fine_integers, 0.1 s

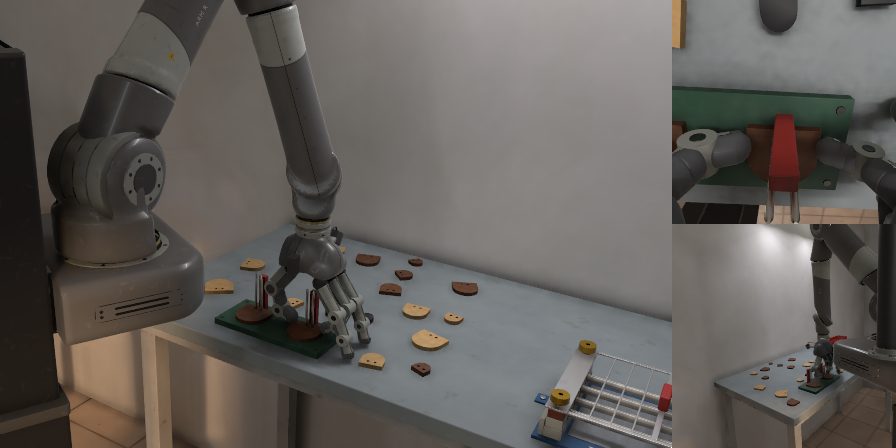R 405 41 23, 0 0 -100, 44 -90 0, 49, tips 0 -38 160, 30 95 176, 0 35 161, -30 95 176. Base. Camera -206 -921 638, 53 77 -35, 83 -55 5
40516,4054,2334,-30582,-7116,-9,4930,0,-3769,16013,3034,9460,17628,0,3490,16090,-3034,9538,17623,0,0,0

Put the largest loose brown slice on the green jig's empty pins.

40535,4041,2399,-30587,-7101,-31,5027,0,-3924,16216,3034,9423,17644,0,3586,16285,-3034,9593,17619,2,0,1
